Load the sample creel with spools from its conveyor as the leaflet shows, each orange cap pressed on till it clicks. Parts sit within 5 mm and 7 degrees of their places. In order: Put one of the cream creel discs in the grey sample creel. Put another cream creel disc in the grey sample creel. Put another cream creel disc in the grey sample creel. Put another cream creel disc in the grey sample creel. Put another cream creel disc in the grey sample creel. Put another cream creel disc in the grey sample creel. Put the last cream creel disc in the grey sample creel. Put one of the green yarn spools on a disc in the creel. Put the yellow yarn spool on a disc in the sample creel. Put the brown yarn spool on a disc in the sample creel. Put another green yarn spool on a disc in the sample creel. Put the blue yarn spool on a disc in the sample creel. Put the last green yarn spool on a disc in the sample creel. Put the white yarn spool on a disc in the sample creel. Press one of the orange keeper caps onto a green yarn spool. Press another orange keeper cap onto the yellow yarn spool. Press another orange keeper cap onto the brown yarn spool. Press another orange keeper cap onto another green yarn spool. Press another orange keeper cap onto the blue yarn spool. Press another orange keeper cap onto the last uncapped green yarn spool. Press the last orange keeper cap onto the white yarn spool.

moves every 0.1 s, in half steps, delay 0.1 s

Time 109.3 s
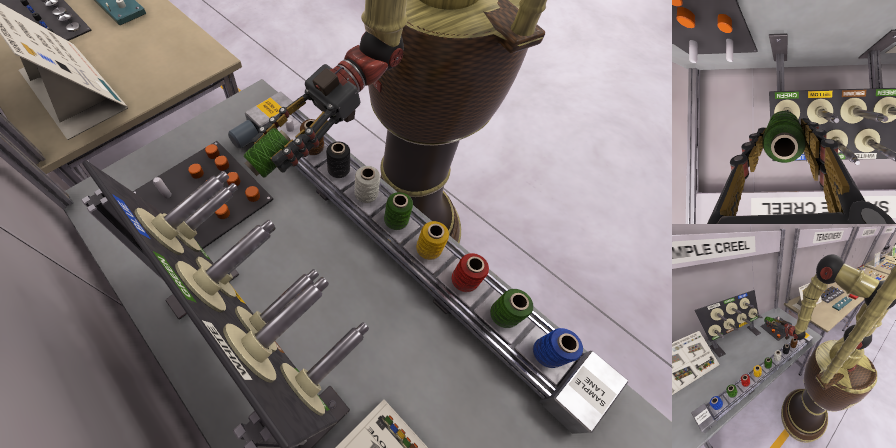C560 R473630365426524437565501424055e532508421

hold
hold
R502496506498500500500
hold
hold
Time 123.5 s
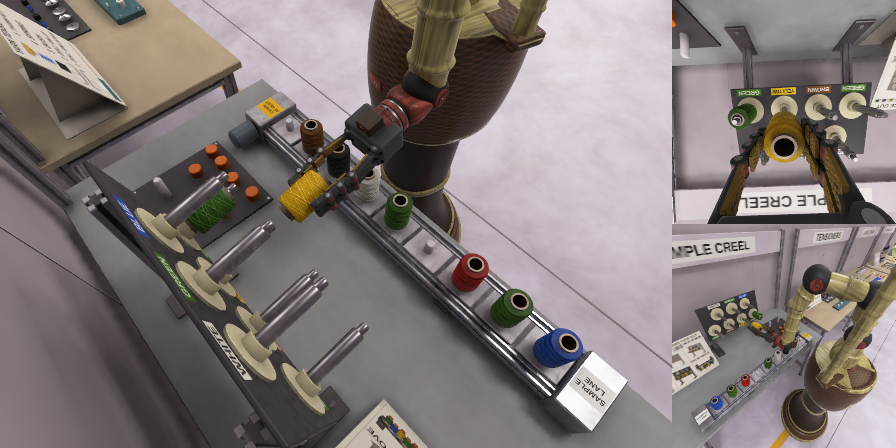C560 R491630342426521436566500424054e548513405

hold
hold
R488500490
R474504478
R468506474
R472506480
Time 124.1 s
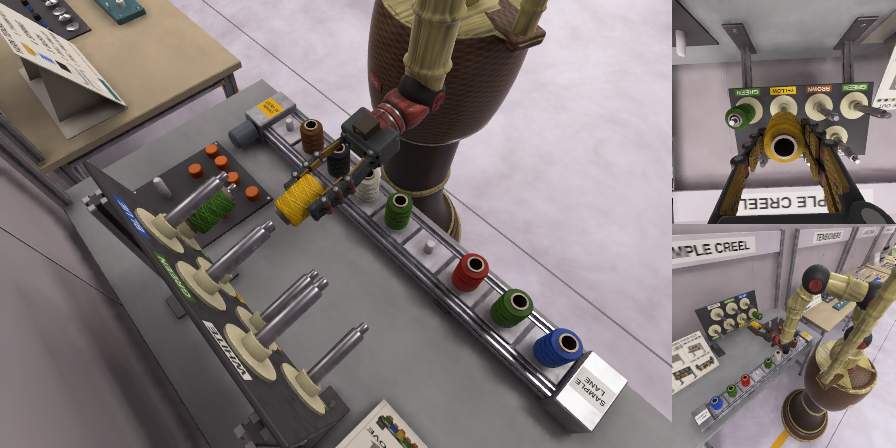C560 R488631339426520436566500424054e546514404

R476502484
R476500482
R472502480
R466506474
R456508464
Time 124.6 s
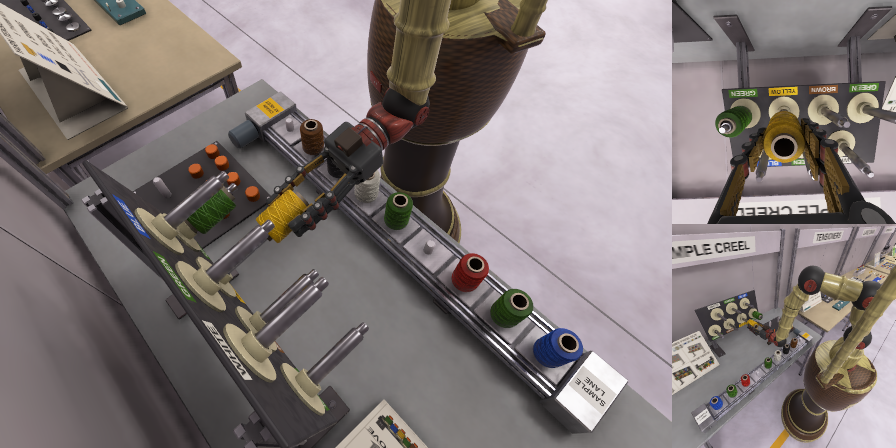C560 R481633333426520436565500424054e541517402

R448510457
R448512457
R454508462
R468504476
R482500486500500500516
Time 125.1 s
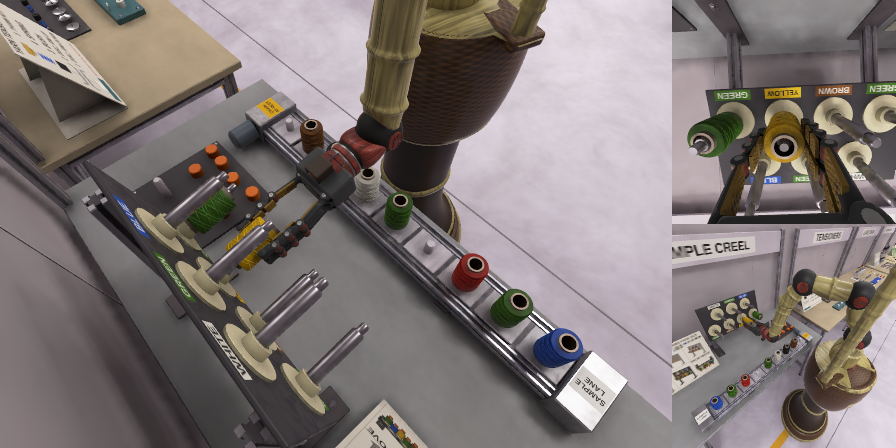C560 R469637322426520436565500424054e534523398

R494498496
R498494500
hold
hold
R502498504
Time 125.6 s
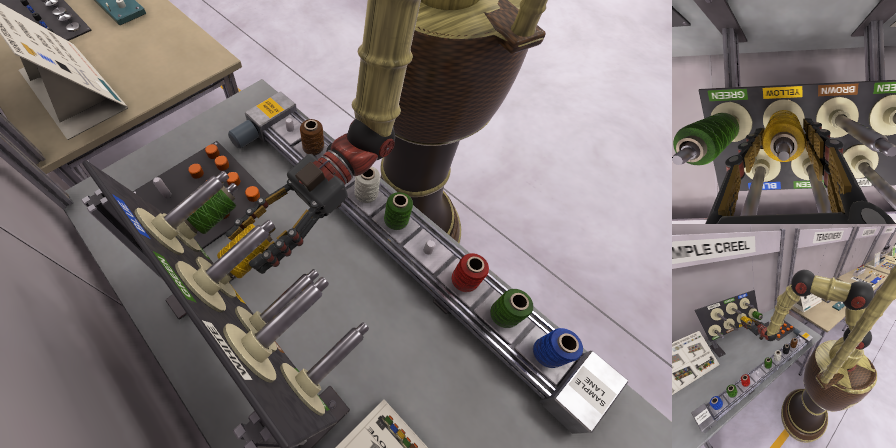C560 R466637320426520436565500424067e533524398

hold
hold
hold
hold
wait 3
R502494504
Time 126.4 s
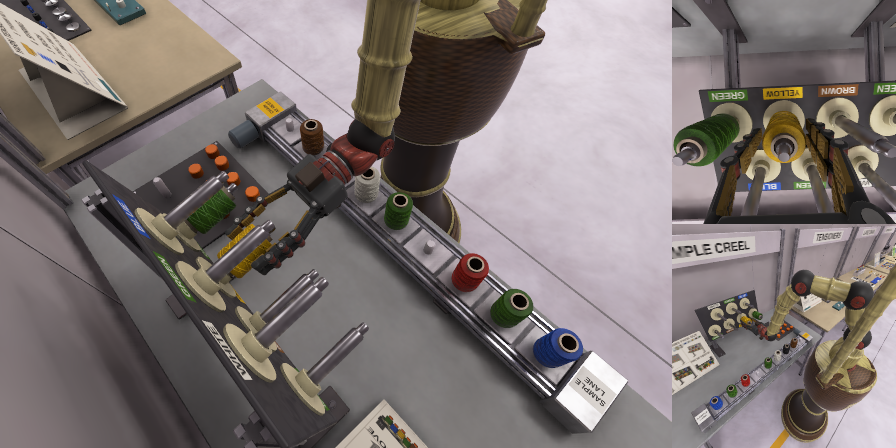C560 R466637320426521436565500424071e533524398

hold
R502496504
hold
hold
R526488524
R552482547
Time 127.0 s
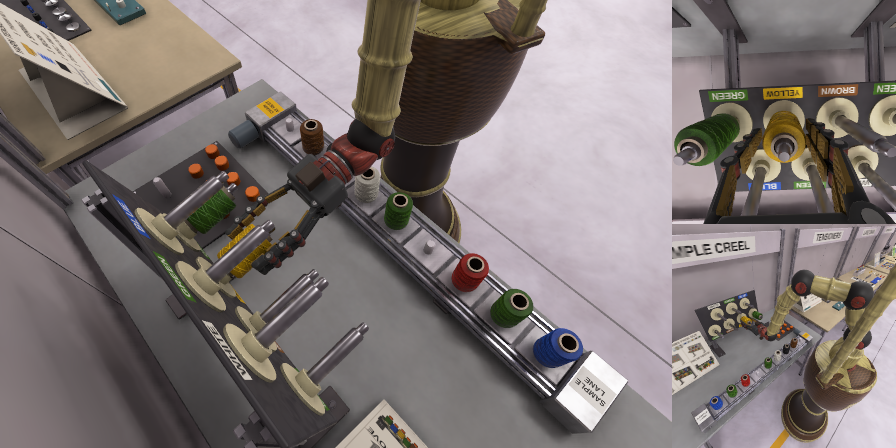C560 R466637320426520436565500424071e533524398

R575474567
R579474575504498500506
R563484581514494492500
R539498582526492484500
R519508586532492478500
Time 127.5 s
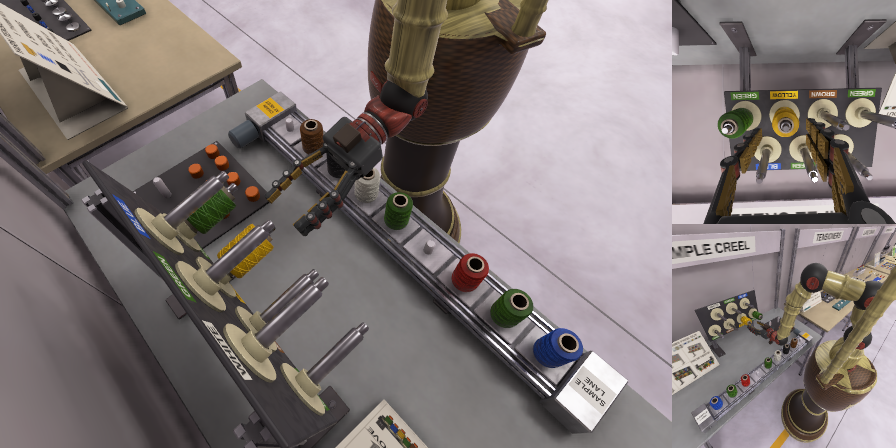C560 R483633337429527435568502426073e541514404

R511514588534492476500
R507518592534494476500
R507518592532496474500
R507520592532496472500
R505520592530496470500
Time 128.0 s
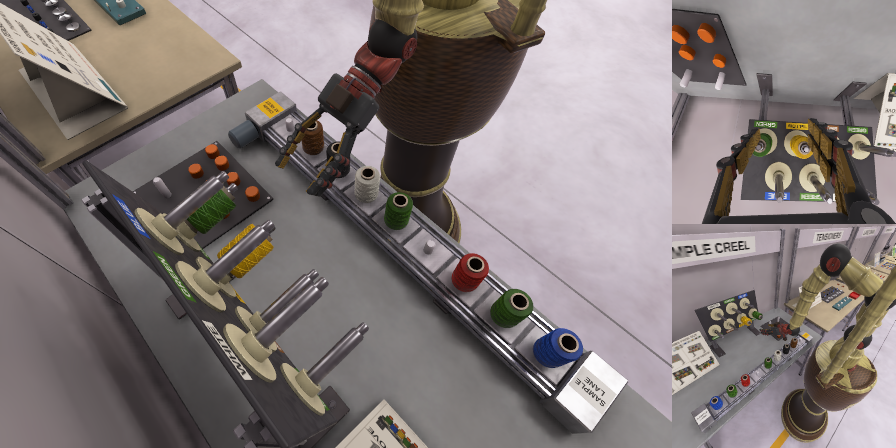C560 R485638359441558444573508432077e539498420

R503520594530498470500
R501522596528500468500
R501522594528502466500
R501524594528504466500
R501522594528508468500
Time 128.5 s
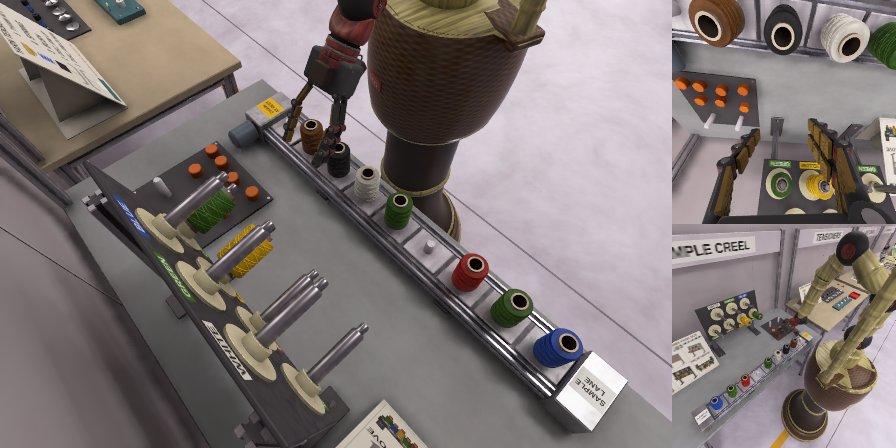C560 R486644382462583460576504435077e535488434

R499524594530510470500
R497524592530512472500
R497526592530512472500
R499526590528514470500
R499528590526514468500
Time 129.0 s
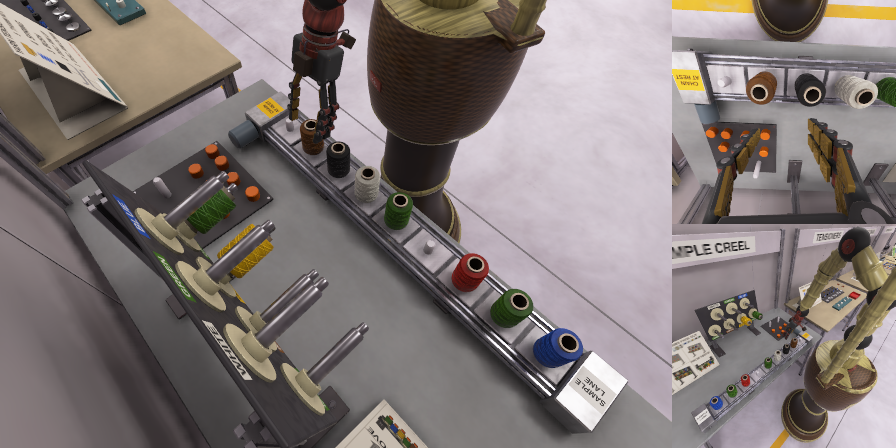C560 R486651404482597485571502430077e528486438

R499526576520512472500
R499522558516508480500
R502512534510506488500
hold
R502496504
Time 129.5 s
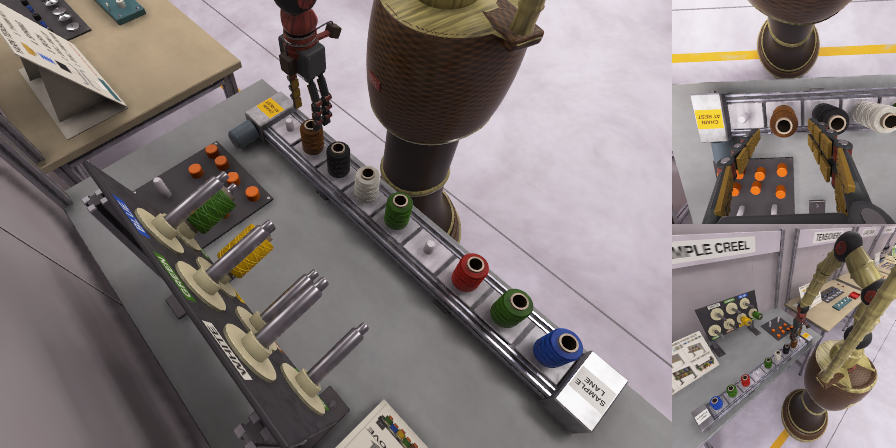C560 R485657418500600500565499424077e518490439

hold
hold
hold
hold
R498500502
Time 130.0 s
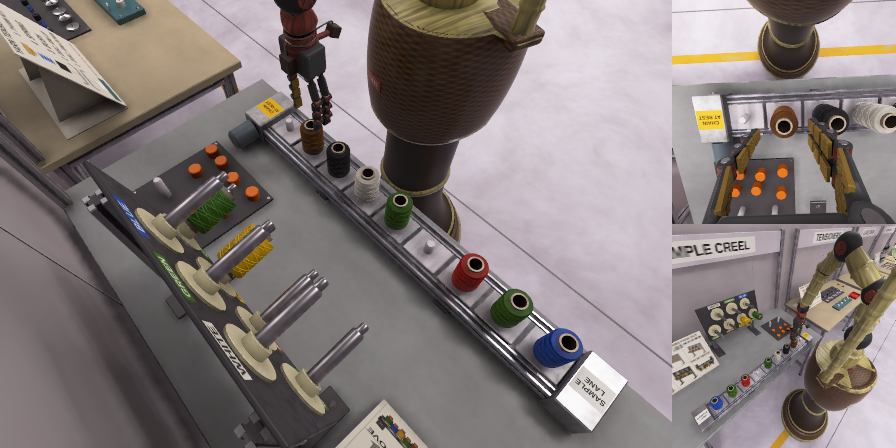C560 R485657418500600500565500424077e518490439

hold
hold
hold
R502516504
R502534504
R502548502
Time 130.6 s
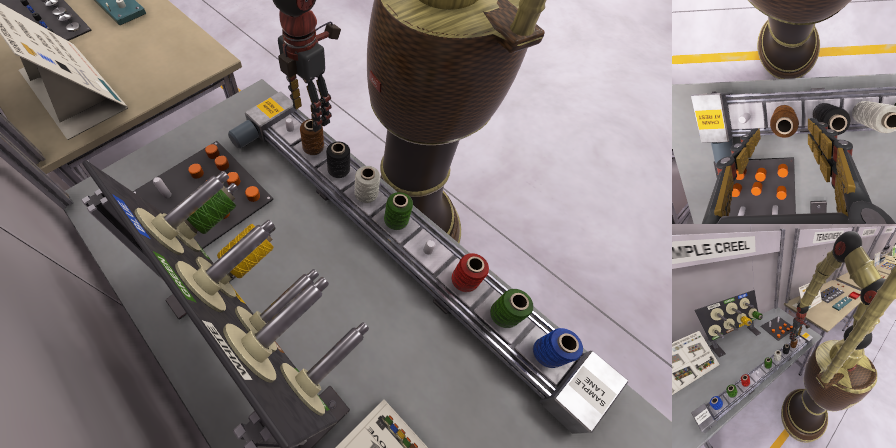C560 R485658418500600500565500424077e516491438

R500546500
R502546502
R502544504
R502540504
R502536504
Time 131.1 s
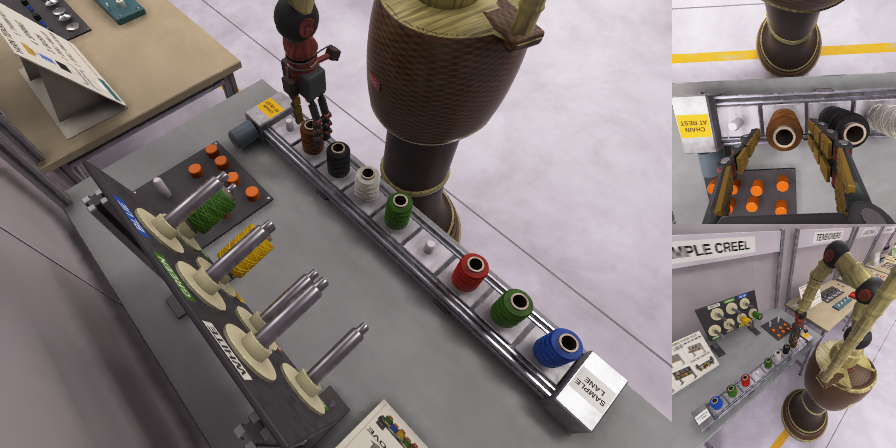C560 R485671418501600500565500424077e509501433

R502520504
hold
hold
R502496502500500500464
hold
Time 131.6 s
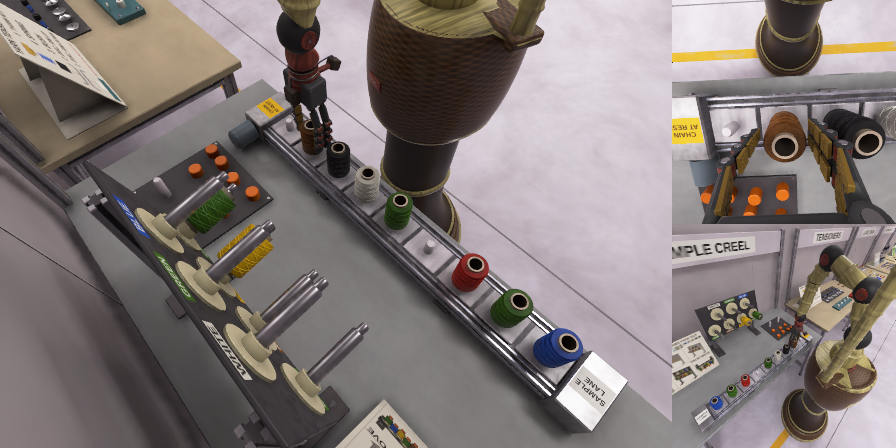C560 R485676418500600500565500424077e506505431

R500498502
hold
hold
hold
hold
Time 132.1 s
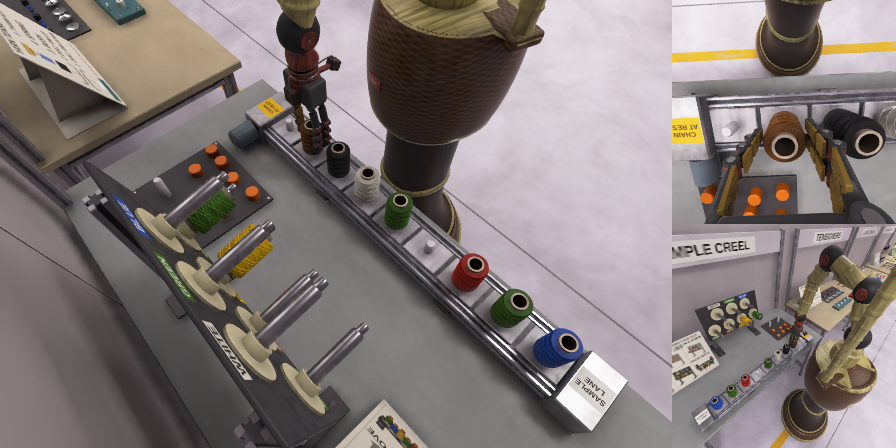C560 R485676418500600500565500424063e506505431

hold
hold
hold
R502492502
R502468502
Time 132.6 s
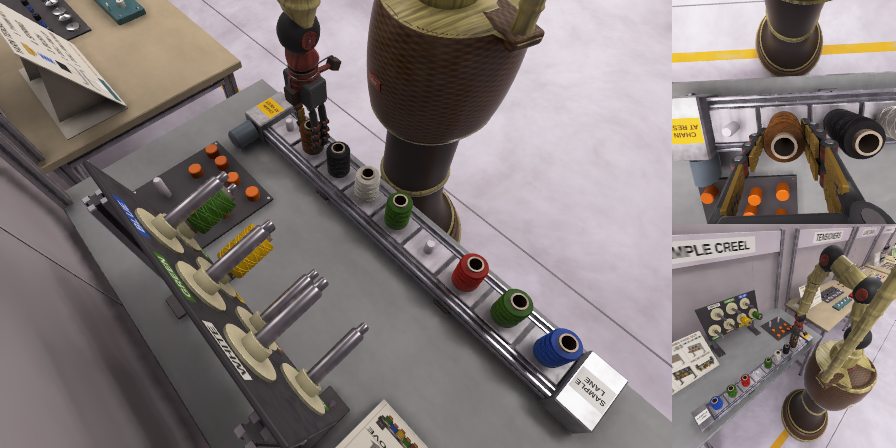C560 R485676418500600500565500424055e506505431

R500442502
R500428502
R502436504500500500500
R502460504
hold
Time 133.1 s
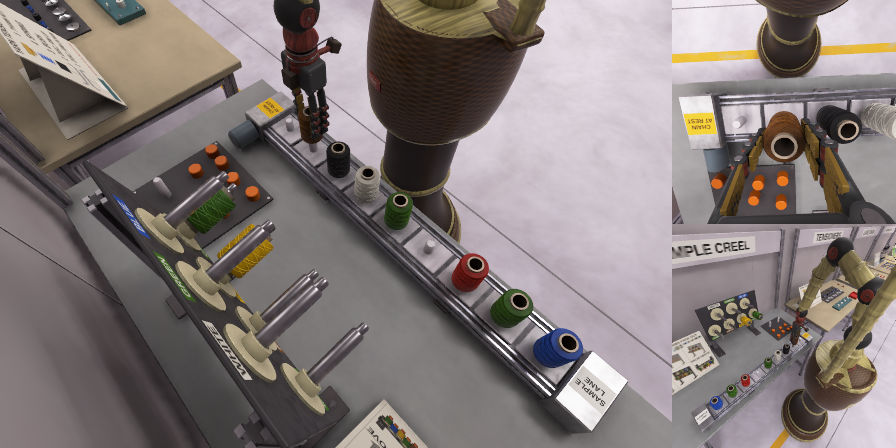C560 R485664418500600500565500424054e513496436

hold
hold
hold
hold
R504494504
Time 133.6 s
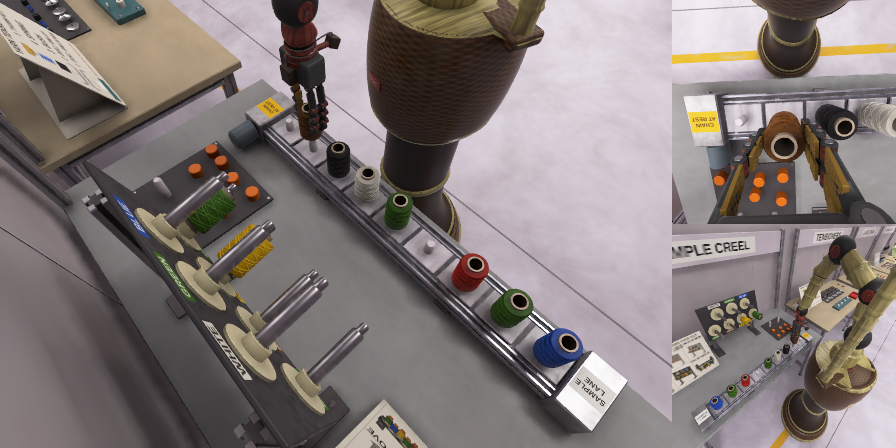C560 R485663418500600500565500424054e514495437

R504494504
R504494502
hold
hold
hold
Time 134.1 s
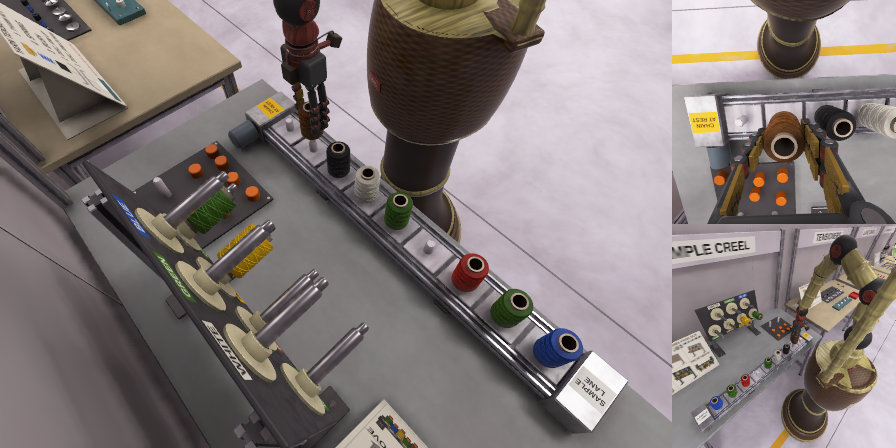C560 R486662418500600500565500424054e514494437

R502468496494500508500
R504440484486498518500
R512422462480494526500
R521426442480488528500
R519436422478486528500
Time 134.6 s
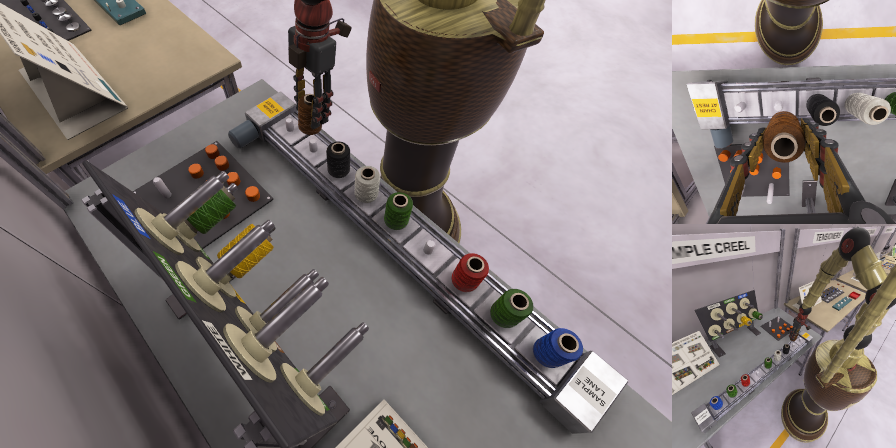C560 R487651412487599490567502426054e525487441

R519450408476484526500
R523462400474484526500
R527466396474484526500
R529470396476486528500
R529472398476490530500
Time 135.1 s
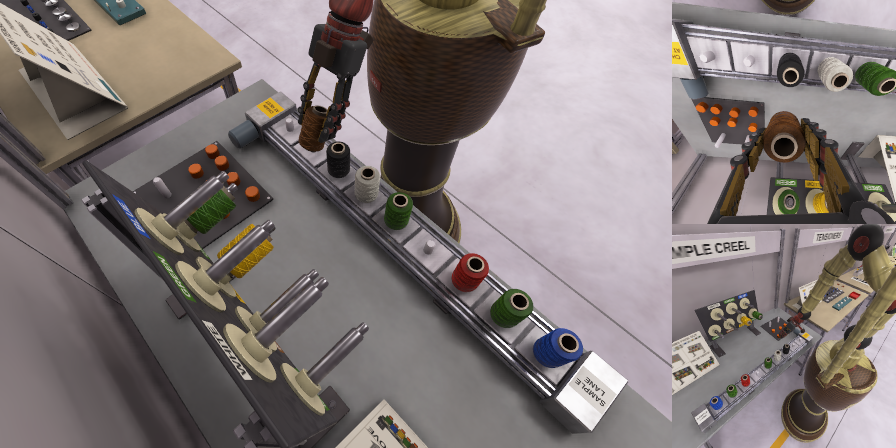C560 R492640389467589468576504435054e539482441

R529476400476494532500
R527478398474496532500
R525480398474498532500
R525482398472500530500
R527482398470502528500
